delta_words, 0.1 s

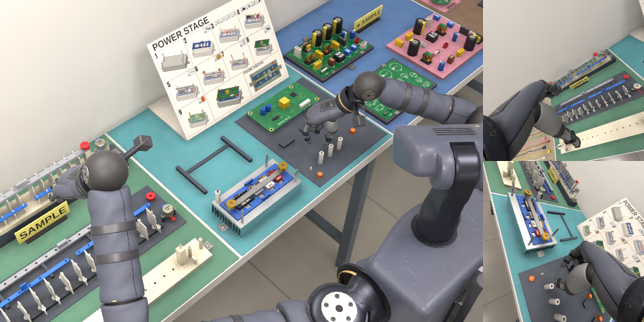R 214 1226 1149, 0 100 0, -99 0 12, 12, tips 15 28 124, 15 66 126, 6 44 74, -10 40 66, -22 39 60. L -286 980 741, 0 100 0, 77 0 -64, 96, tips 15 12 123, 21 -106 124, 4 -106 125, -13 -107 122, -28 -104 102. Base. Camera 1333, 1 75 66, 100 -1 0

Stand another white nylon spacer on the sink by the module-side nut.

R right 18 down 28 away 11 tipaway 0 open 1t500500500i500499500m500500500r500500499l500500500 L right 0 B500500500
